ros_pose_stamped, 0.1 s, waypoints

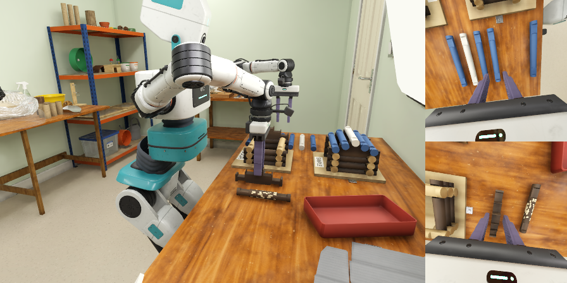R 393 -168 51, -1 0 -100, -3 -100 0, 40. L 446 353 106, 0 0 -100, -100 4 0, 40. Base. Camera 489 -1011 404, -28 92 -29, 96 28 -2
right_pose: {position: {x: 0.3931, y: -0.1675, z: 0.0505}, orientation: {x: -1.000, y: 0.015, z: 0.003, w: 0.001}}
right_gripper: {position: 0.0403}
left_pose: {position: {x: 0.4455, y: 0.3530, z: 0.1063}, orientation: {x: -0.694, y: 0.720, z: 0.000, w: 0.001}}
left_gripper: {position: 0.0399}
base: {forward: 0.0000, left: 0.0000, turn_left: 0.000}

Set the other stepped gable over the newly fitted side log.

right_pose: {position: {x: 0.3933, y: -0.1676, z: 0.0437}, orientation: {x: -1.000, y: 0.016, z: 0.000, w: 0.000}}
right_gripper: {position: 0.0193}
left_pose: {position: {x: 0.4455, y: 0.3530, z: 0.1063}, orientation: {x: -0.696, y: 0.718, z: -0.004, w: 0.002}}
base: {forward: 0.0005, left: -0.0001, turn_left: 0.000}
